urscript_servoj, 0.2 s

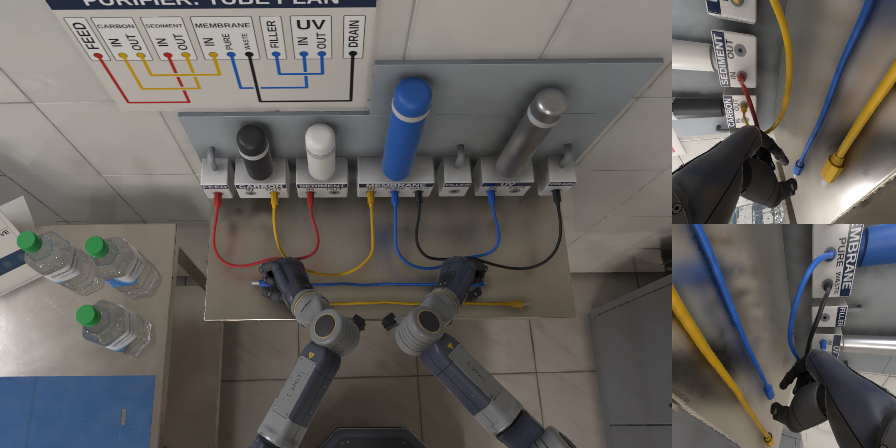R joints 10 25 -56 76 -38 -87 29, 528 -175 32, 3 -72 -69, 100 0 4, 11, tips 15 29 124, 15 65 125, 6 43 74, -10 40 66, -21 39 60. L joints 24 17 -54 83 -42 -75 19, 528 245 32, 4 72 -70, -100 1 -5, 10, tips 15 -29 125, 16 -65 125, 6 -44 74, -10 -40 66, -21 -39 60. Torso joints 698. Base. Camera 253 106 1212, 32 0 -95, 0 -100 0
servoj([0.1769, 0.4366, -0.9738, 1.3236, -0.6578, -1.5134, 0.5146]) # right
rq_move(227) # right
set_thumb([0.015, 0.029, 0.124]) # right
set_index([0.015, 0.065, 0.125]) # right
set_middle([0.006, 0.043, 0.074]) # right
set_ring([-0.010, 0.040, 0.066]) # right
set_little([-0.021, 0.039, 0.060]) # right
servoj([0.4251, 0.2999, -0.9378, 1.4422, -0.7368, -1.3097, 0.3374]) # left
rq_move(228) # left
set_thumb([0.015, -0.029, 0.125]) # left
set_index([0.016, -0.065, 0.125]) # left
set_middle([0.006, -0.044, 0.074]) # left
set_ring([-0.010, -0.040, 0.066]) # left
set_little([-0.021, -0.039, 0.060]) # left
set_torso([0.698])
set_base([0.000, 0.000, 0.0000])

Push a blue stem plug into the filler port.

servoj([0.1759, 0.4380, -0.9728, 1.3224, -0.6563, -1.5123, 0.5153]) # right
rq_move(226) # right
set_thumb([0.015, 0.028, 0.124]) # right
set_index([0.015, 0.065, 0.126]) # right
set_middle([0.007, 0.043, 0.074]) # right
servoj([0.4240, 0.3019, -0.9368, 1.4403, -0.7354, -1.3096, 0.3380]) # left
rq_move(227) # left
set_index([0.015, -0.065, 0.125]) # left
